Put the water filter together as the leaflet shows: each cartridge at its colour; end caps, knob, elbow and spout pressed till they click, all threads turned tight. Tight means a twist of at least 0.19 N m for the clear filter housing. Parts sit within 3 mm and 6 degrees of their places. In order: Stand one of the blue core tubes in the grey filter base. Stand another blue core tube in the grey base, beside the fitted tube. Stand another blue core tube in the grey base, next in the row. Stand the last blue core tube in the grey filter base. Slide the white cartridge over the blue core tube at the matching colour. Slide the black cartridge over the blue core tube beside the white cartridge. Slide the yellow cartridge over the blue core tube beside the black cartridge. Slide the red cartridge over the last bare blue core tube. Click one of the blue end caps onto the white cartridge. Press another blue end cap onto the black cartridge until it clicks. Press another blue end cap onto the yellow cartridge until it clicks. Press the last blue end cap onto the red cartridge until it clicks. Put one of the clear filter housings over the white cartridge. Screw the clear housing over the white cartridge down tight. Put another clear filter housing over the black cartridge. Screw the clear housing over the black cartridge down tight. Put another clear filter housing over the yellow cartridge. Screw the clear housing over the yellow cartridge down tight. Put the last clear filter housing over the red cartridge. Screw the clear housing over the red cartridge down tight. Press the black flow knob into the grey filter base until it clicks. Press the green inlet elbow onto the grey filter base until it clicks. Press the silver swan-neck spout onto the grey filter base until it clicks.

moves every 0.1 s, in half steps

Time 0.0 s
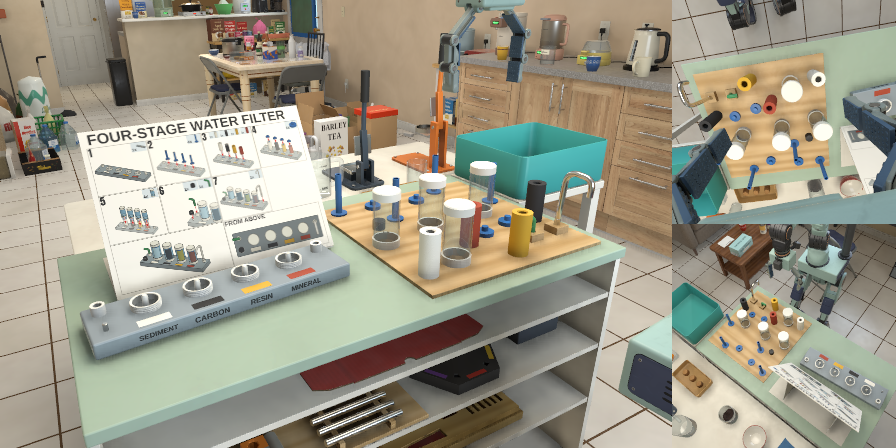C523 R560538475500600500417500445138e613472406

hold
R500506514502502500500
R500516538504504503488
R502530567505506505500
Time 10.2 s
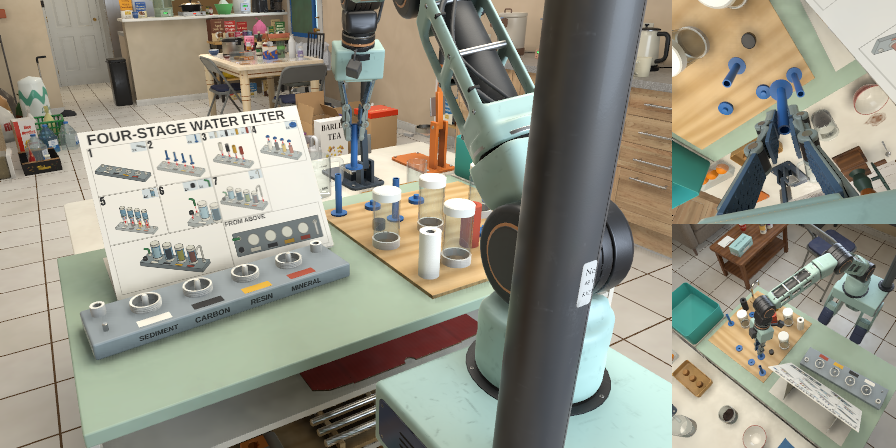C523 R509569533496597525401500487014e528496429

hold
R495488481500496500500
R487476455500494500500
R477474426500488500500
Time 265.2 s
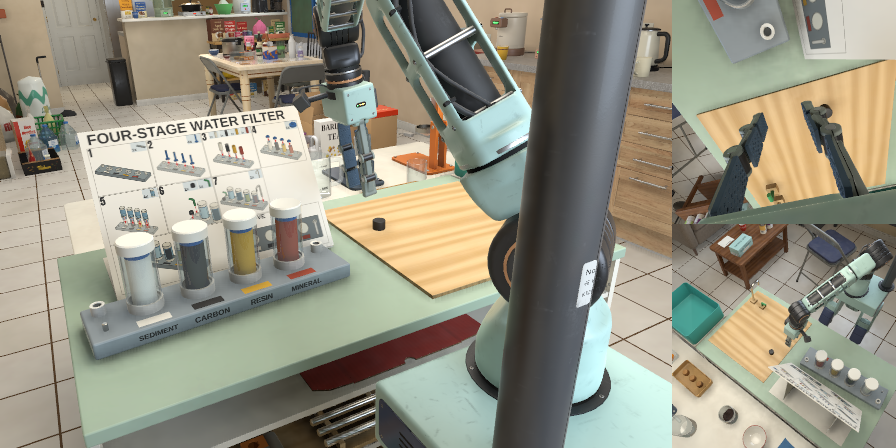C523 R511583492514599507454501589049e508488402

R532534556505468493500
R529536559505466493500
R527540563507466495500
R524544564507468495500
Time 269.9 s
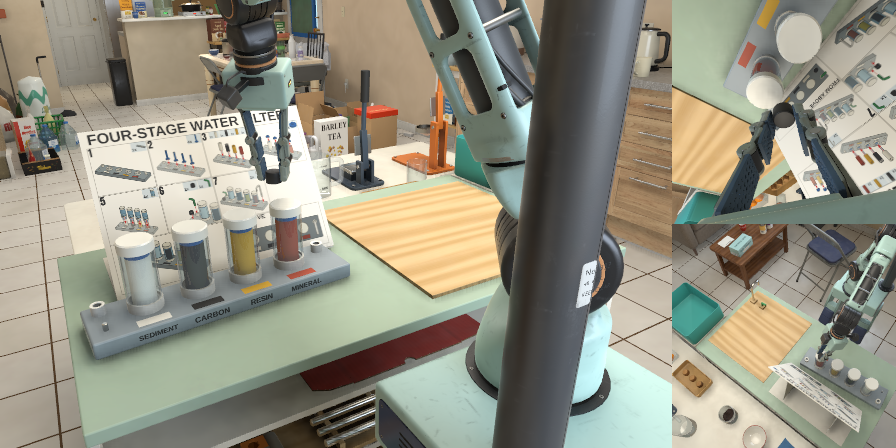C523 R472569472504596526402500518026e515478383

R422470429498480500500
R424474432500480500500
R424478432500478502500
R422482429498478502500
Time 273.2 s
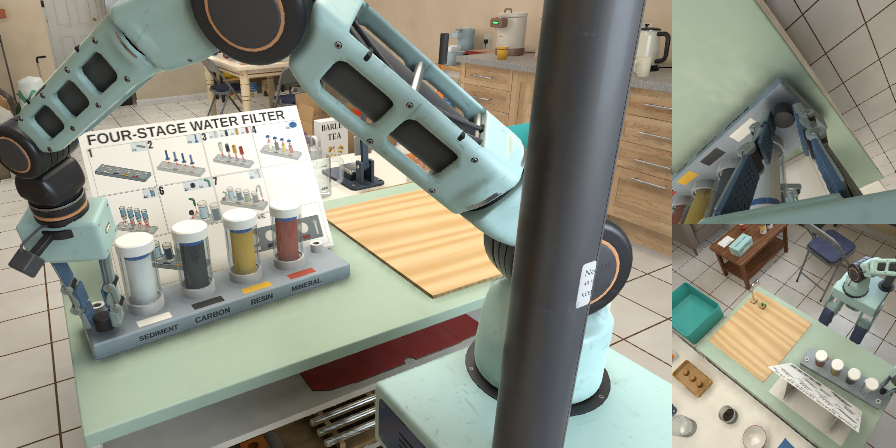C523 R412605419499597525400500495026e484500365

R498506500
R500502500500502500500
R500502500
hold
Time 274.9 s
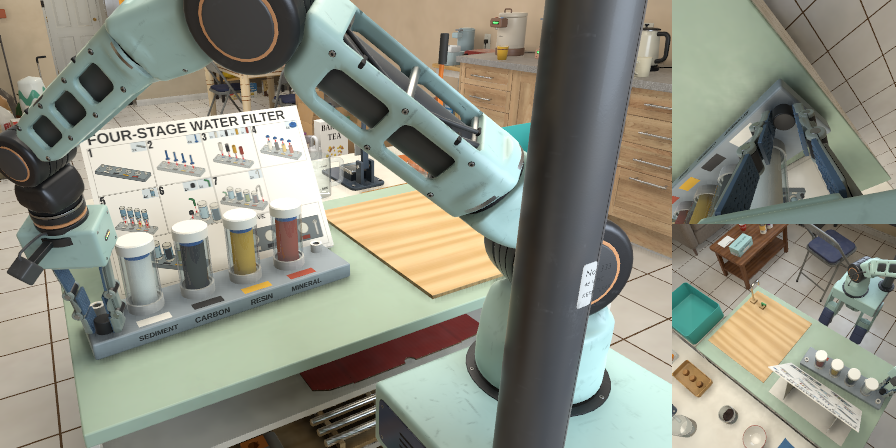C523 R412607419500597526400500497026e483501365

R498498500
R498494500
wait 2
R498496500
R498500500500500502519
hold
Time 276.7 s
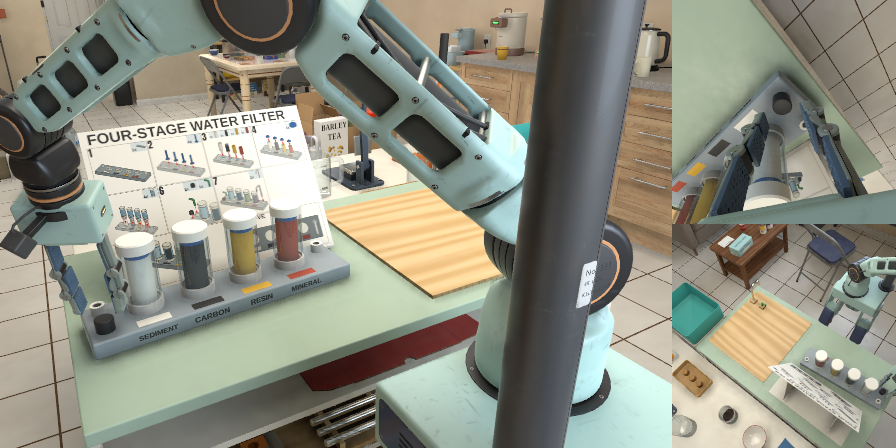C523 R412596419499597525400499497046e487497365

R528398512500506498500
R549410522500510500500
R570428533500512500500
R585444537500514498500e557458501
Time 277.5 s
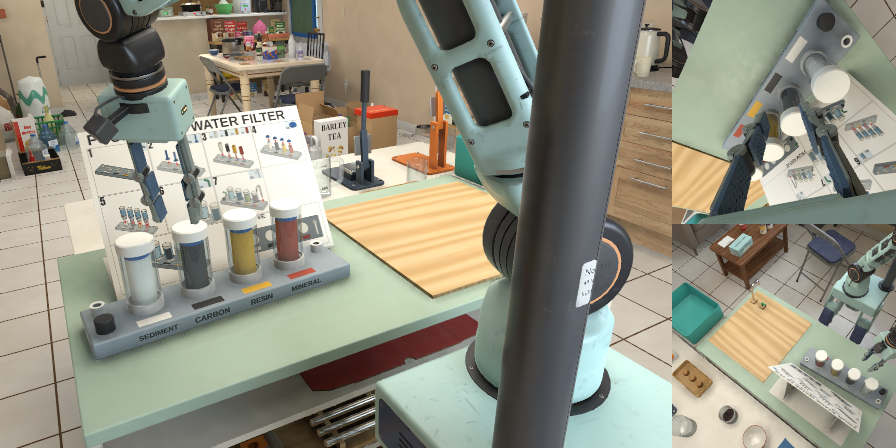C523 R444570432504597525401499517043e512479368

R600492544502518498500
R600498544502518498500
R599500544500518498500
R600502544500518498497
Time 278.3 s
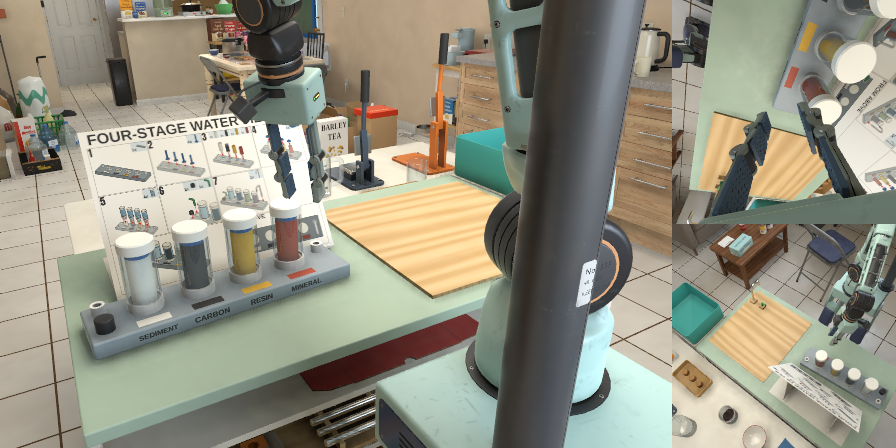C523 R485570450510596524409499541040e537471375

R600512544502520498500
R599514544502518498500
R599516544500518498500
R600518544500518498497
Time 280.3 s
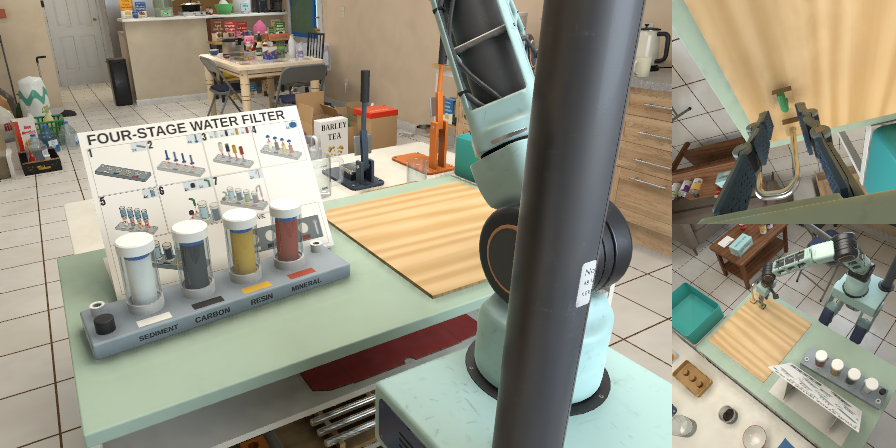C523 R593596497525596513455500589034e532489422

R517510511
hold
hold
R498500498500500500500
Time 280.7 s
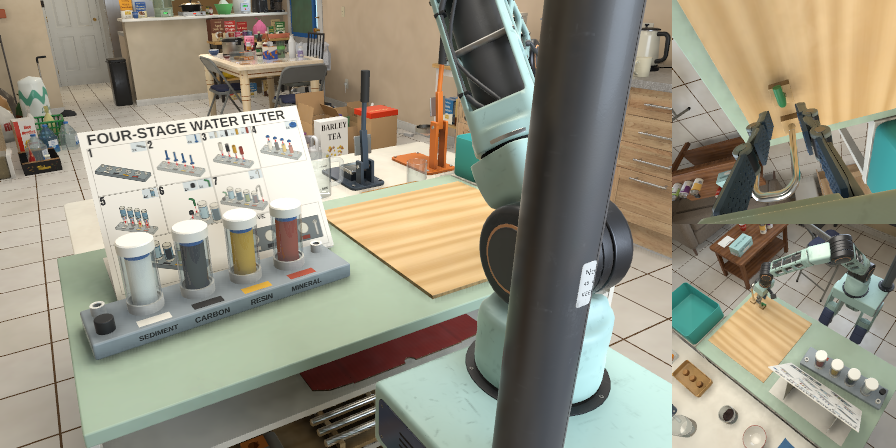C523 R595597498526596513455500590034e533490424

R500502500
R500516500
R498532500500498500500
R498538500
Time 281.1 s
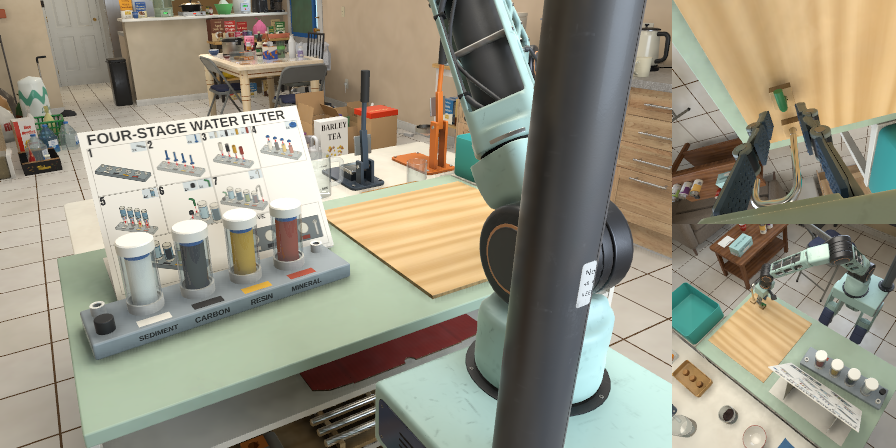C523 R595600498526596513455500589034e533491425

R500536500
R500530500
R500522500
R500510500
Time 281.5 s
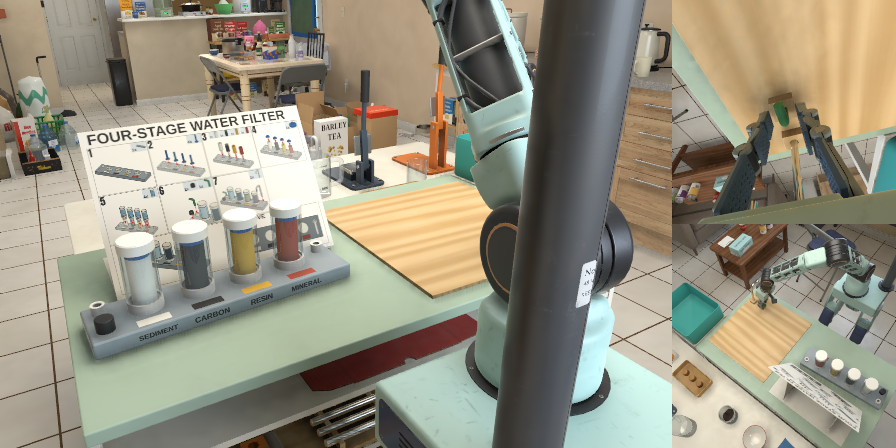C523 R595606498526596513455500589034e533494428

R500504500
hold
R500500500500500498466
hold
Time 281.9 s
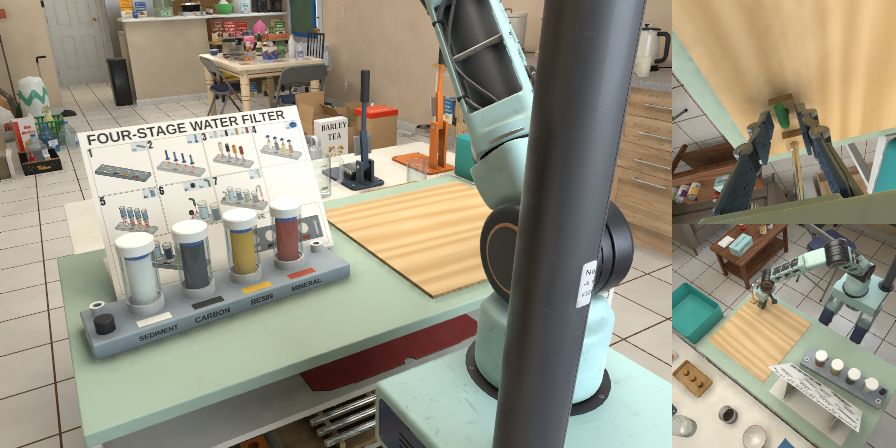C523 R595607498527595513455500589028e533494428

R500500500500500500500
hold
hold
hold
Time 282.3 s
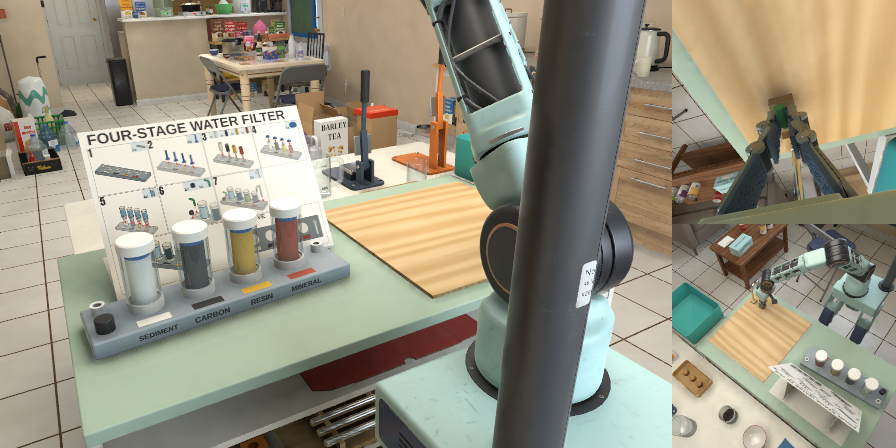C523 R595607498526596513455500589011e533494428

hold
hold
R500488500
R500474500
R500464500
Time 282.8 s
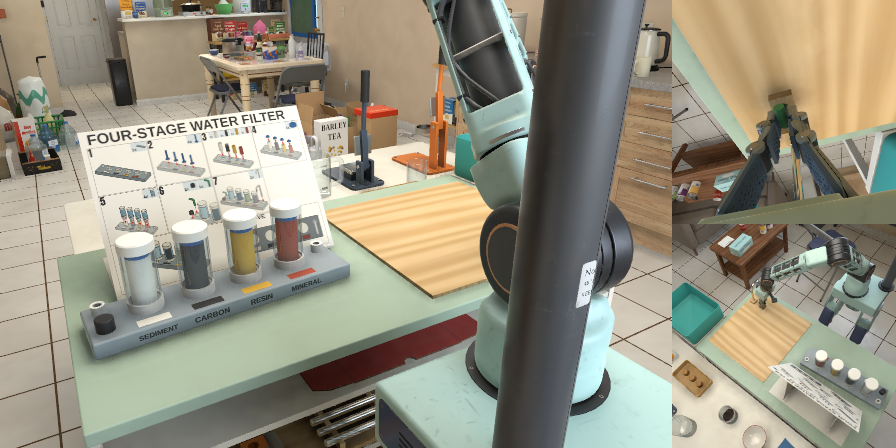C523 R595604498526596513455500589011e533493427

R496462499
R481464493
R462466486
R435460478
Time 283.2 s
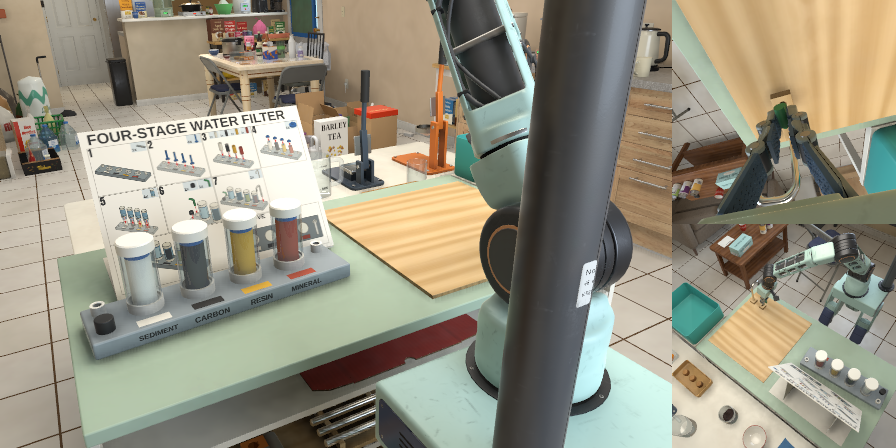C523 R589596496526595514455500589011e531489421

R417456471500498500500e459472439
R408458466
R406460465498500502500
R406462467
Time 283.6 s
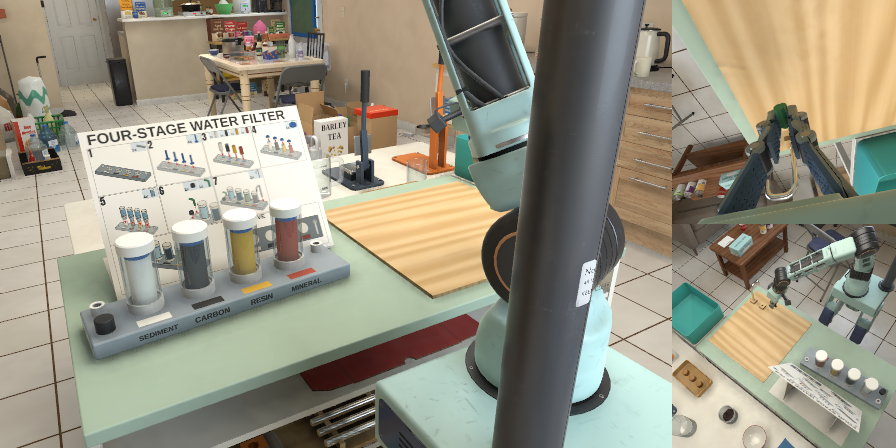C523 R572587490526595515454499589011e523482406

R404464467
R406466467498498500500
R404466465
R402466465498500502500
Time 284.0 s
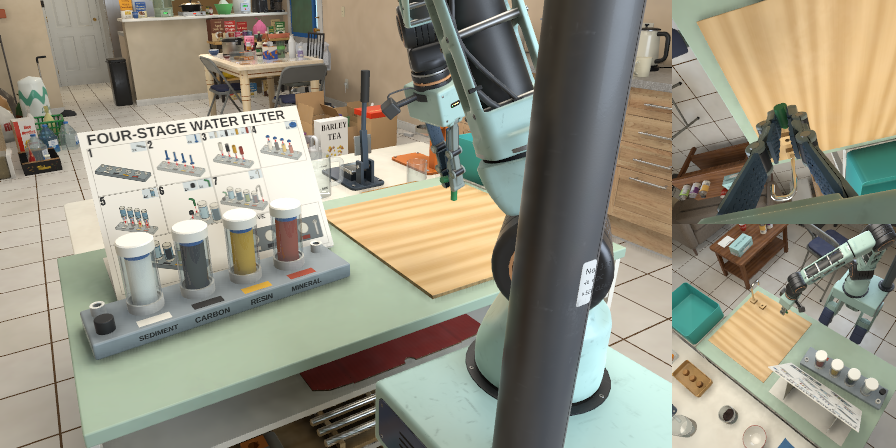C523 R551579482526596515453499588011e521478392

R404468467498500502500
R404468467
R404470467
R404472467e485502467
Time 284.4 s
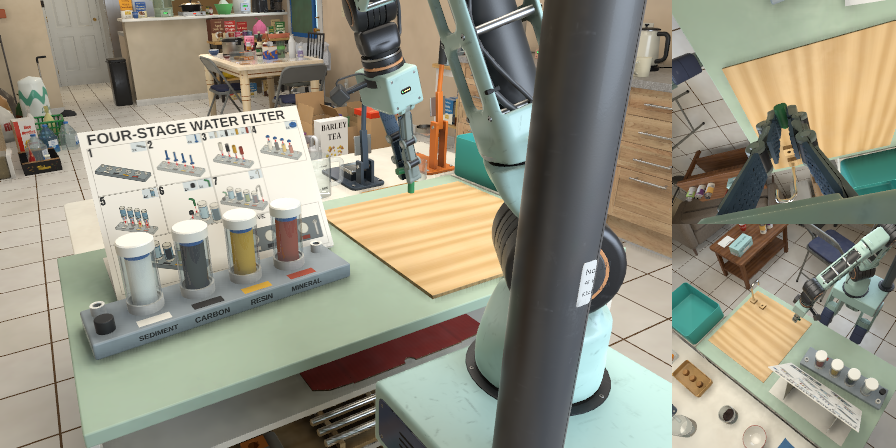C523 R527571474525596514453499588011e520476382

R400472466498498502500e482504471
R400472464
R404474465
R402476465
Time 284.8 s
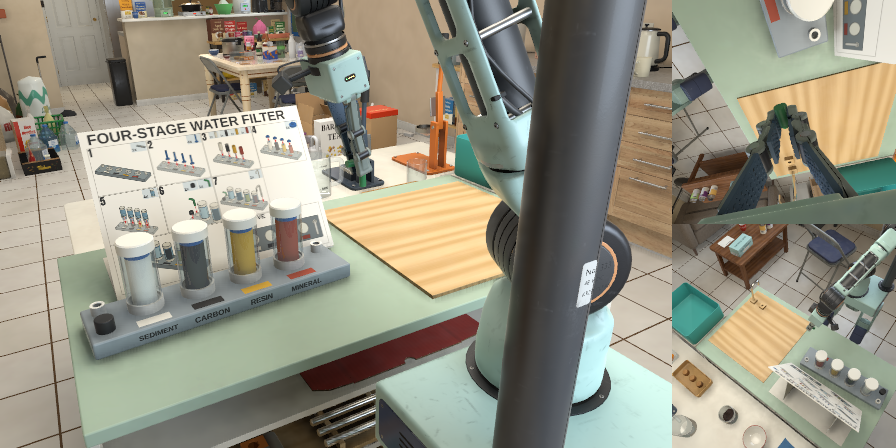C523 R505565466525596514452500588011e516477376

R402480465498498502500
R402480467
R400480466
R400484464
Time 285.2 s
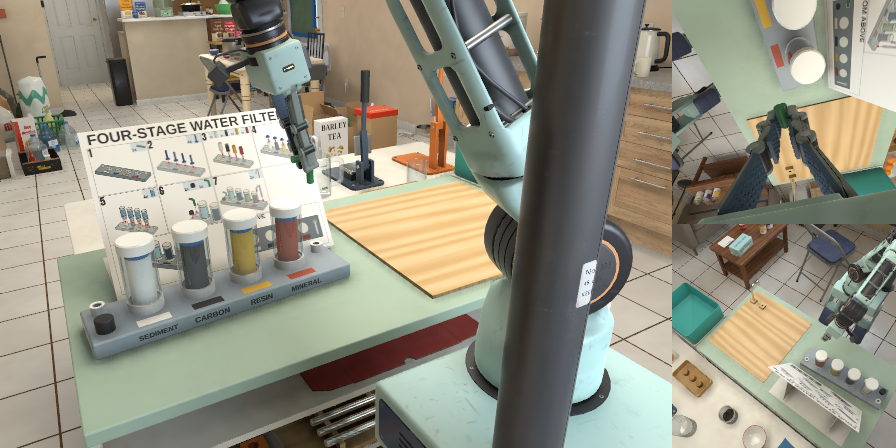C523 R486561459524596514451500587011e509480373

R400486464
R400486464500498502500e453528491
R400490464498498502500
R400492464
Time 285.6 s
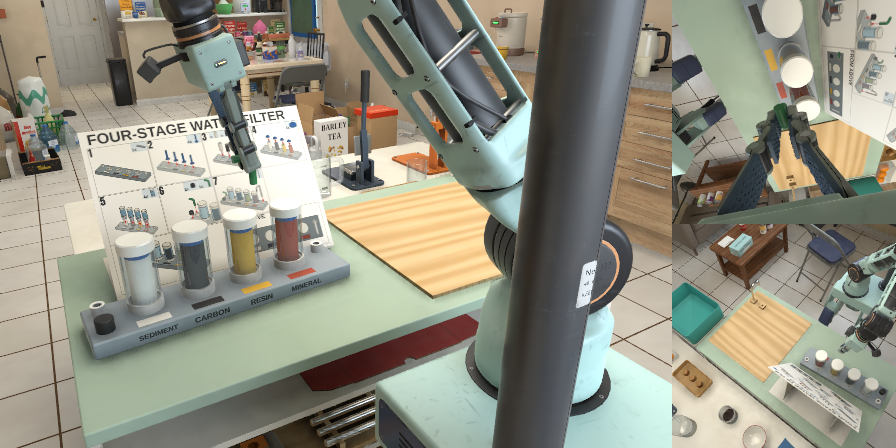C523 R464558451524596513451500587011e499486371

R400496466
R400500464500498502500
R400502464
R402508467
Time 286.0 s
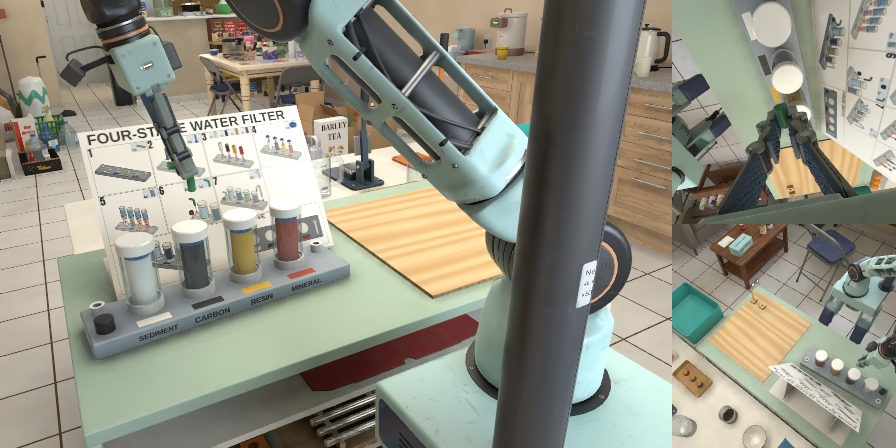C523 R439557443524596514450500587011e488495373

R400516466
R402524467498498502500
R404532467
R413546470
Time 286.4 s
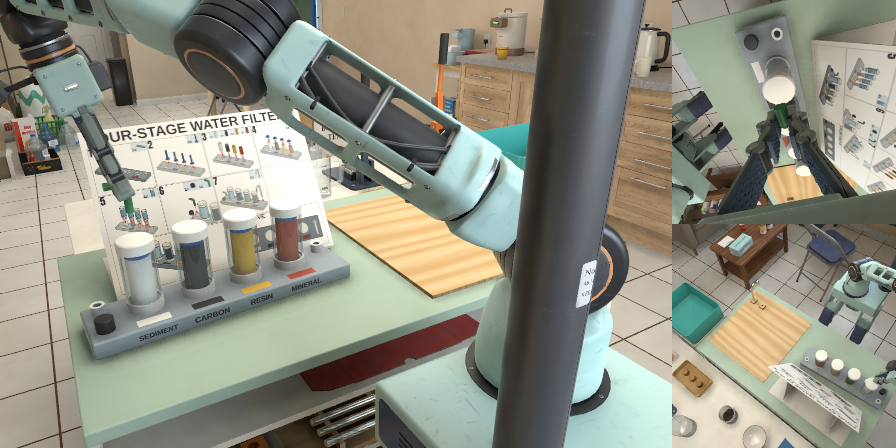C523 R420562436524596513449501586011e477510380

R419558473
R431576477
R448590484
R467590491499498504500
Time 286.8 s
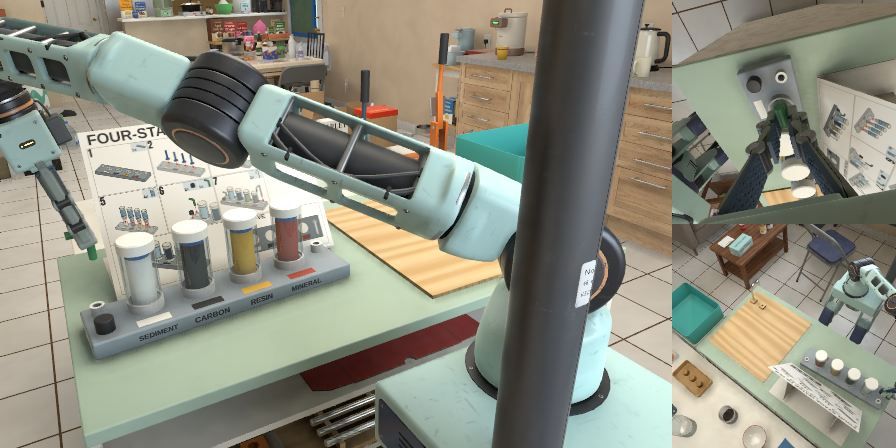C523 R405581430524596513449501586011e469528388

R483584495
R494566499
R498550502
R500524500
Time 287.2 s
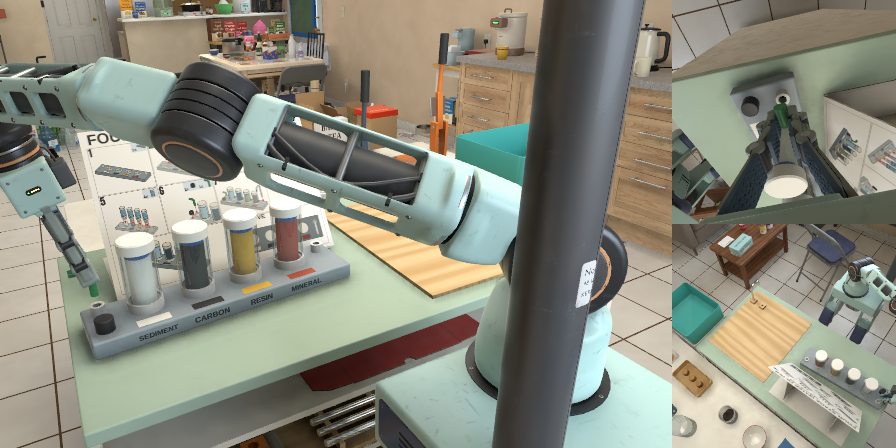C523 R403594430523597513448501586011e467530383

R500506500
hold
hold
R500512502500500498500e496514497
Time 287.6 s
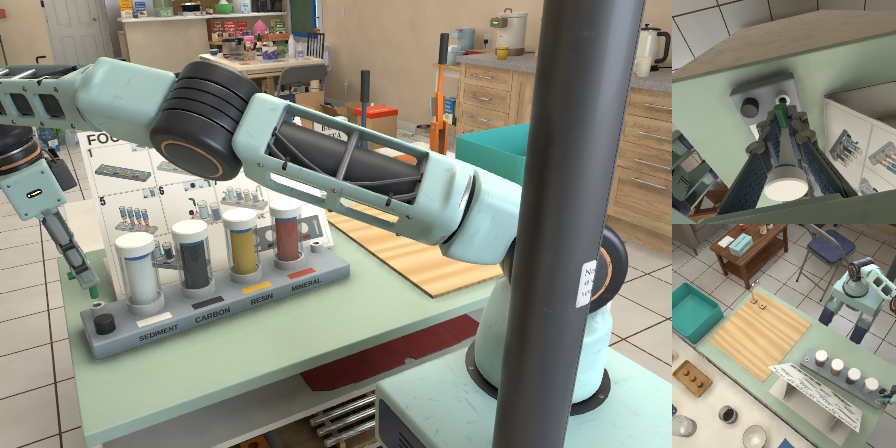C523 R403595430522597513448500586011e467529382

R500520502
R500522502
R502516500
R500512500
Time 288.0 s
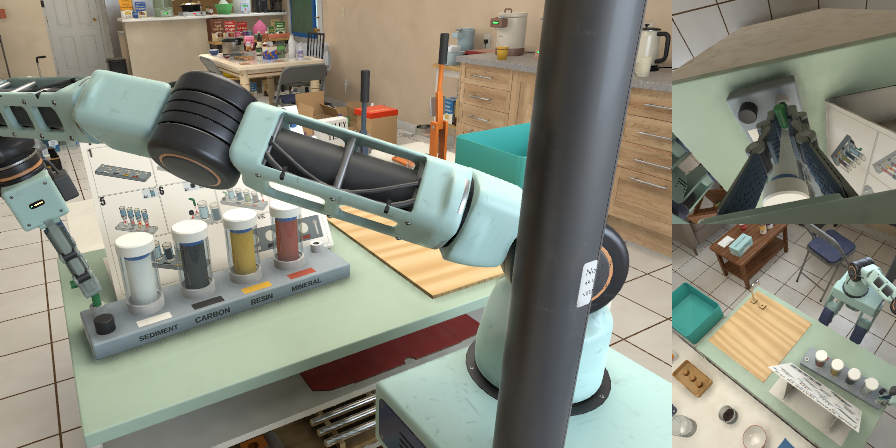C523 R403598430523596513448500585011e466531382

R500516500
R500522500
R500518502
hold
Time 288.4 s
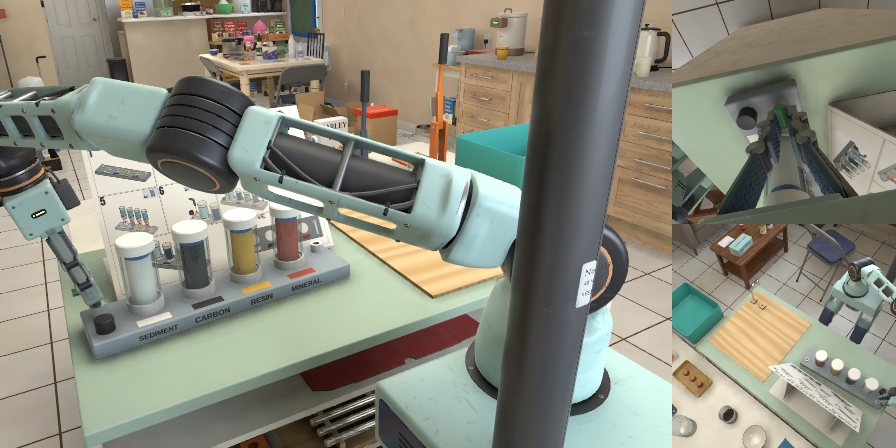C523 R403601430523596513448501586011e466532381

R500502500
hold
hold
R502510502
R502518502
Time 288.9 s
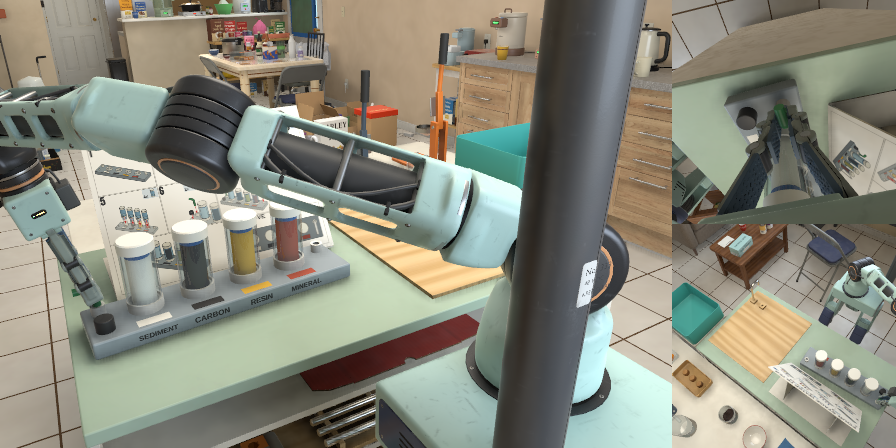C523 R403602430523596514448500585011e466532381

R502524502500502498500
R504530503
R503532505
R503536505
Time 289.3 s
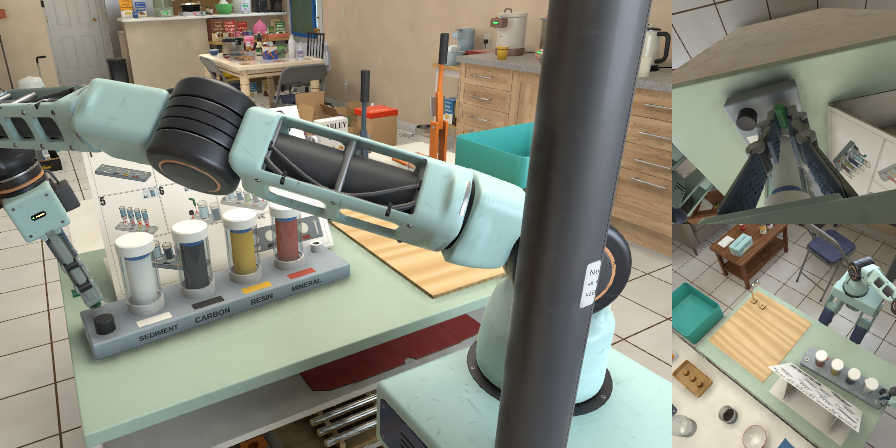C523 R403602430523596514448499586011e465533381

hold
hold
R503524505
R502514502
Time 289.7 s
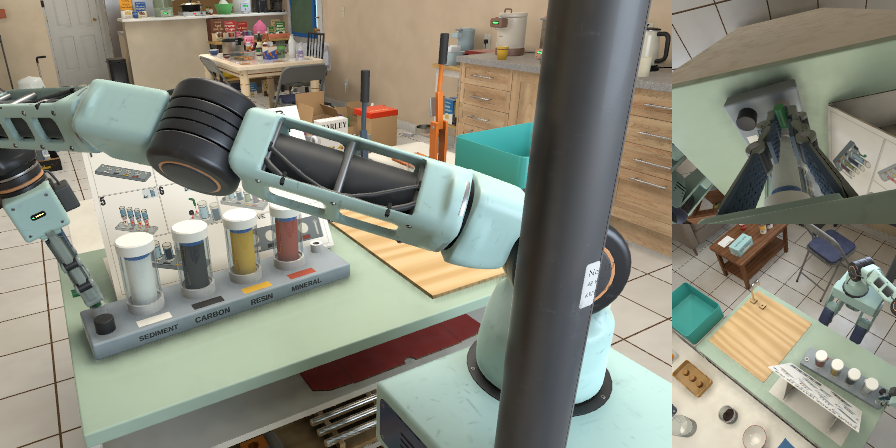C523 R403602430523596514448500586011e465533381

R502506502
R502500502
R502498502
R502494502
hold
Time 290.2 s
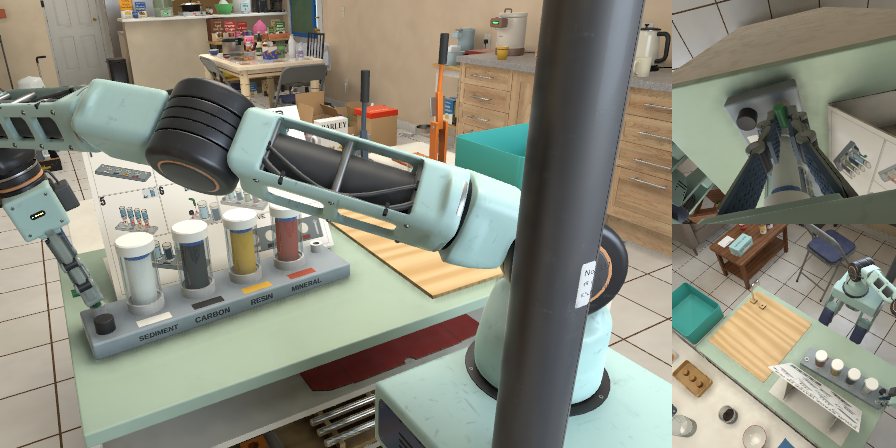C523 R403602430523596513449501586011e466533381

hold
R502496502
R502500502500500500519
hold
R500498502
hold
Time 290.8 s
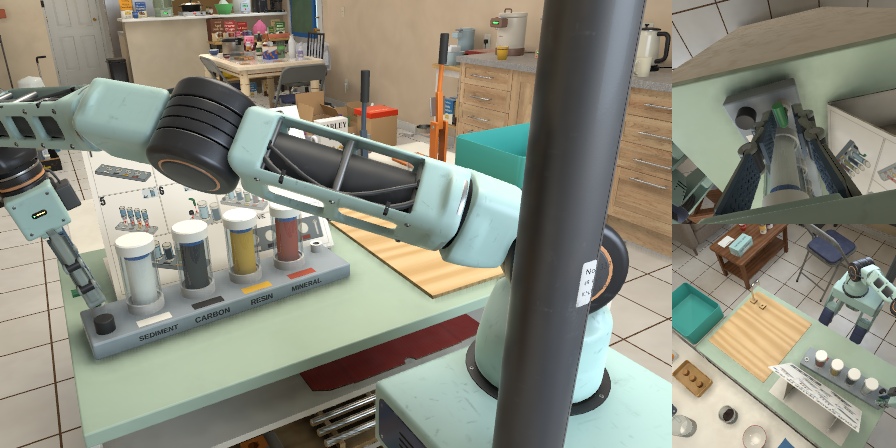C523 R403602431523596514449500586030e466533382

hold
hold
hold
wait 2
R500474500
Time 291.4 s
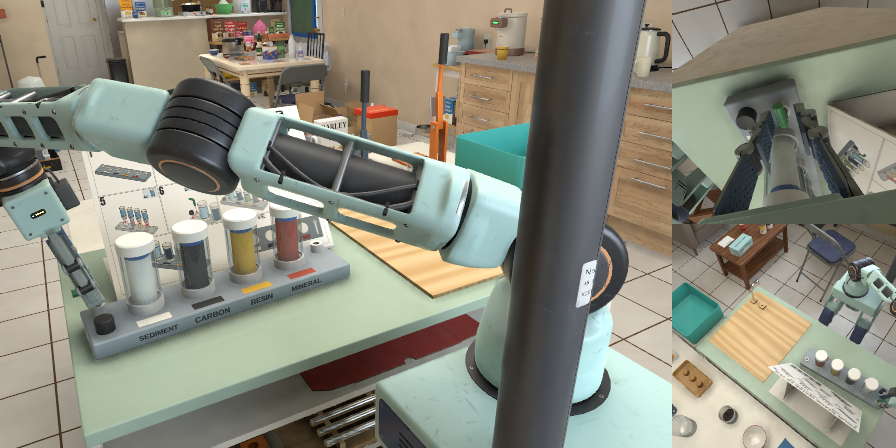C523 R403601430524596513449501586030e466533382

R502444500
R506418503
R511402506500498500500
R528404514500494500500
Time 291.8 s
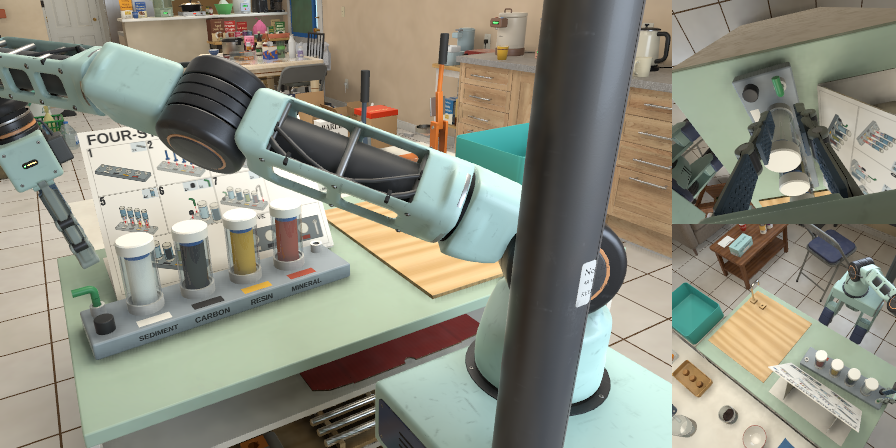C523 R405582431523596514447500585030e468528385

R549410526500490498500
R566426534500486498500
R577442540500484500500e541420456
R588454544500482498500e545424456
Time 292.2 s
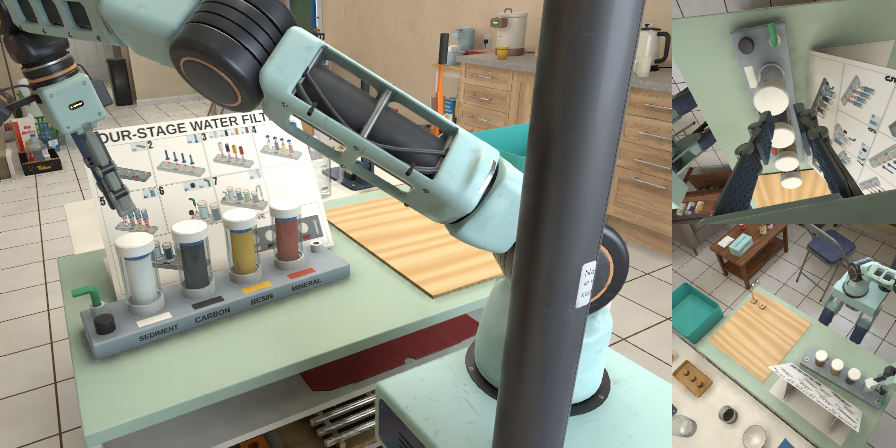C523 R420567439521596516438500579030e476511379

R594460547502482498500
R596468549502480498500
R594476549502480498500
R596482549502480498500
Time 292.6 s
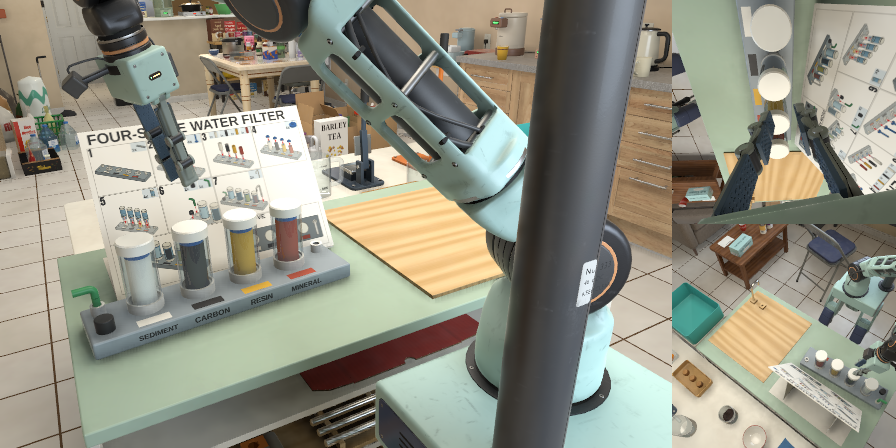C523 R441561450519596520427500569030e488495373

R598484549500480498500
R596488545500480498500
R598490547502480498500
R598492545502480498500e559464501
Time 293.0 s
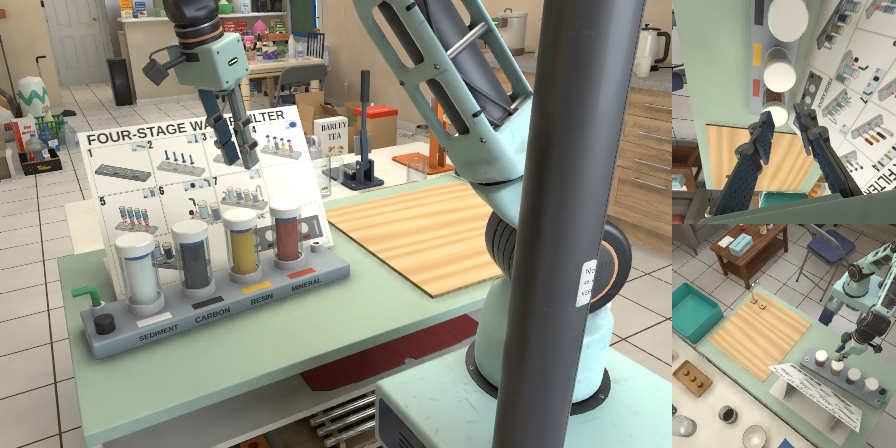C523 R460558459516596523418500558030e502484373

R600494544502480498500
R602496544502480498500
R602498544500480498503
R599500542500480498500
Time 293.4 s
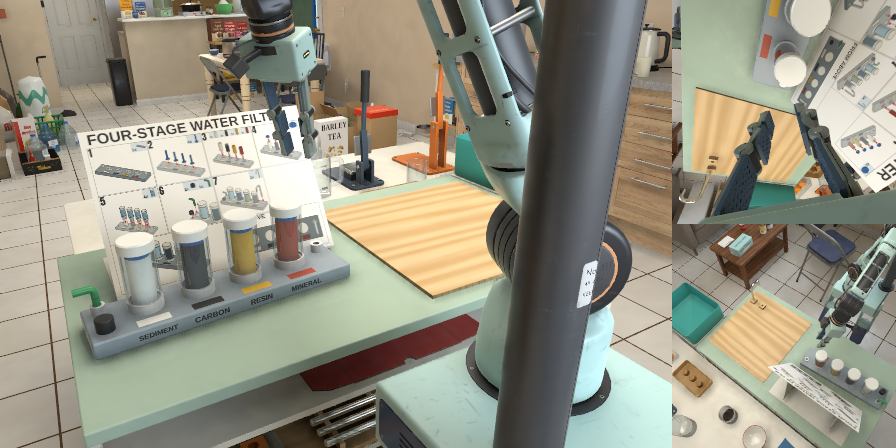C523 R485558470512596526409500542033e517477375

R599502540502480498500
R603502538502480500500
R603504538500480500500
R603506538500480498500
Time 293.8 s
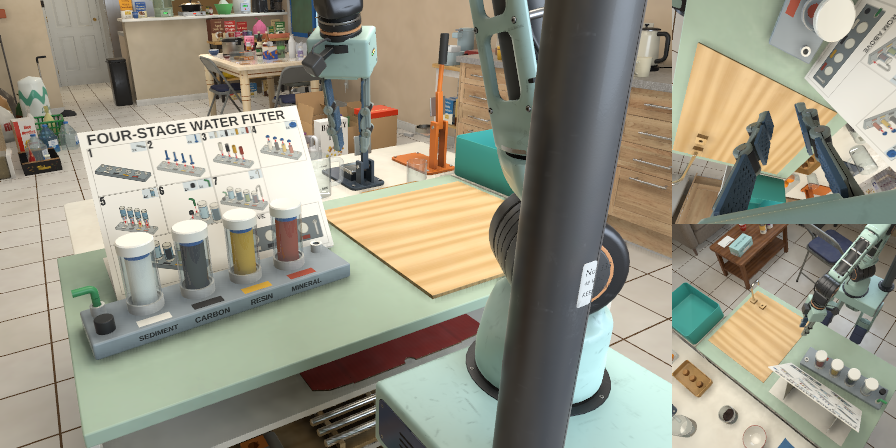C523 R505558477508596528404500529033e532472378

R600506536502480498500
R600506534502482498500
R604508532502482498500
R605510530502480500500
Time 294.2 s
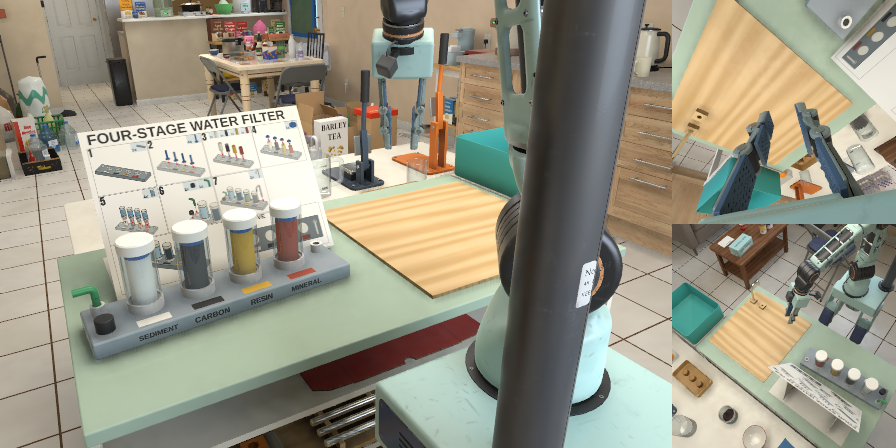C523 R531561486504595530401500513033e540471381

R605510530502480500500
R605510530500480498500
R605512530500478498500
R605514528502478498500
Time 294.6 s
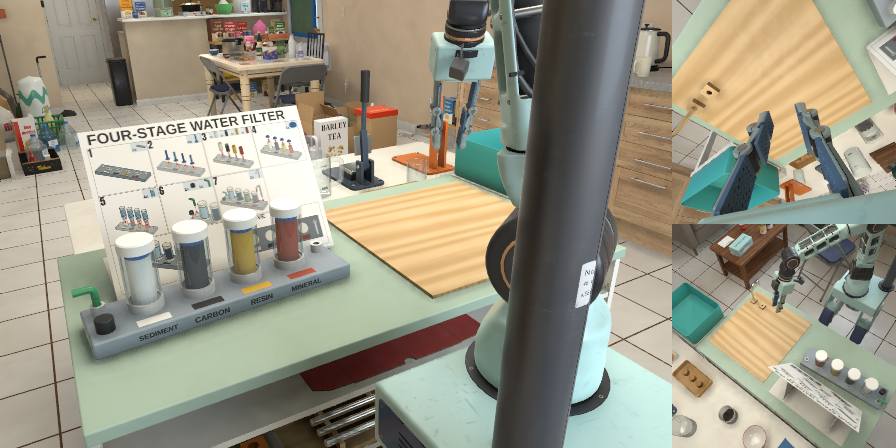C523 R553563492499595530400499497033e539472386

R607514527502480498500
R607514527502480498500e494518564
R607516527502480498500
R607518525502480498500
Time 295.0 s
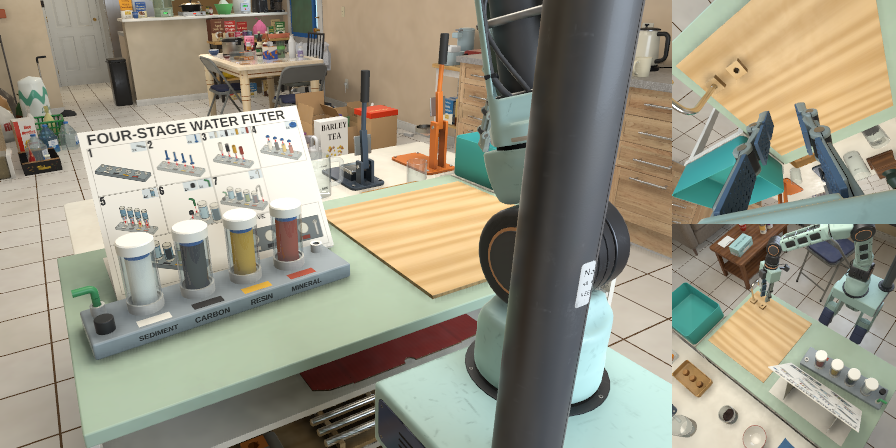C523 R577566498494595530402500482033e539476400

R606518522502480498500
R606518522502480500500
R606520522502480500500
R600522519502482498500
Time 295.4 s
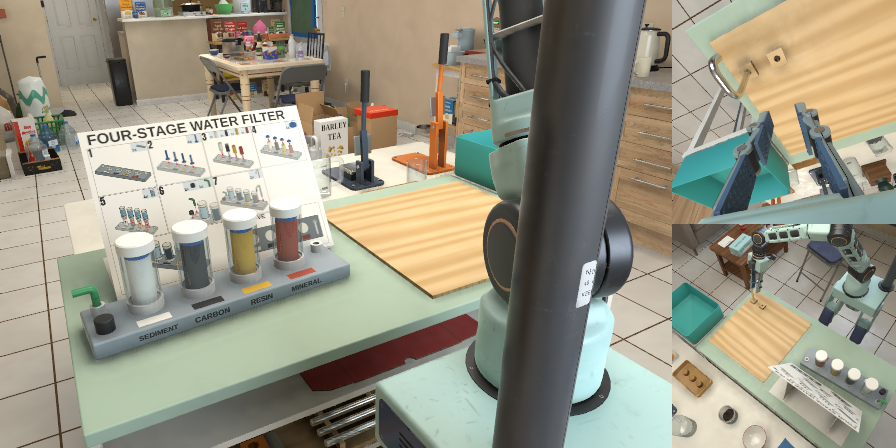C523 R600571503489595530406499467033e549483417

R589520516502484498500
R565518512502488498500e540532543
R545516509500492498500
R521510505500496498500
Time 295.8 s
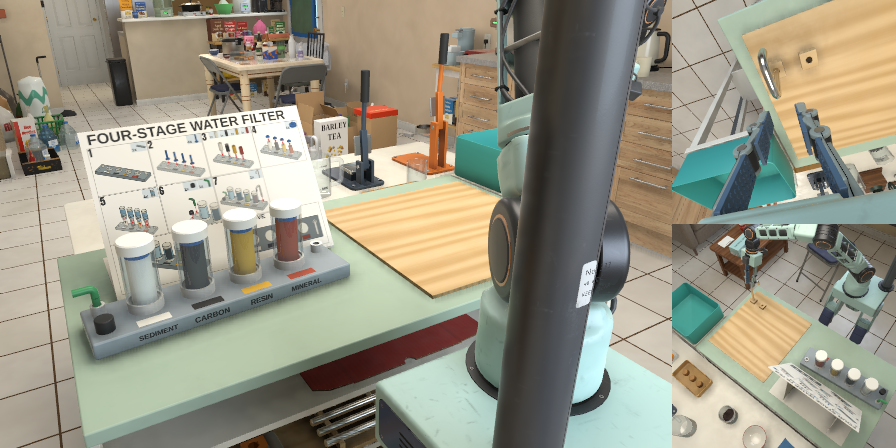C523 R613574505487595529409500459033e558490427

hold
hold
hold
hold
hold
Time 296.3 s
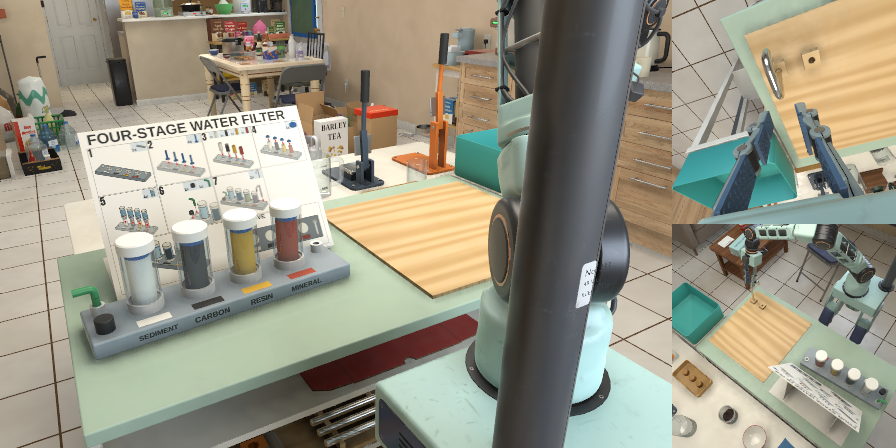C523 R613575505487595529409500459033e559491427

R500522500500496500500
R500544500498492502500
R502554500
R502550500
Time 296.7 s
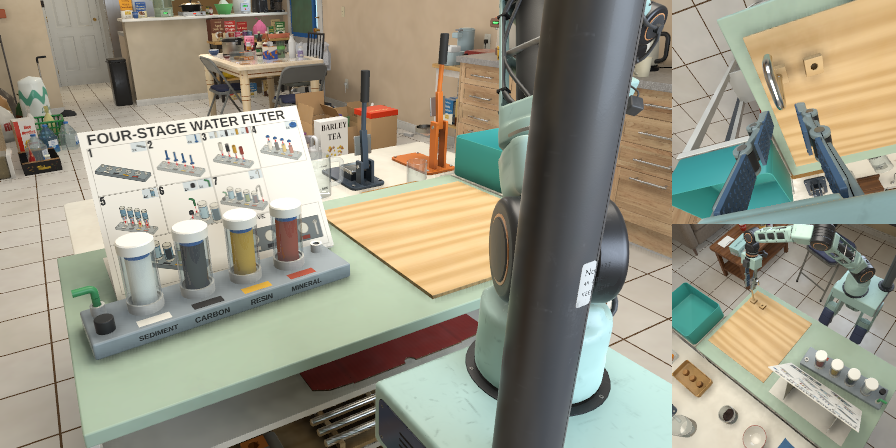C523 R613581505485595528410499455033e560493430

R498538500
R500528500
R502516498
hold
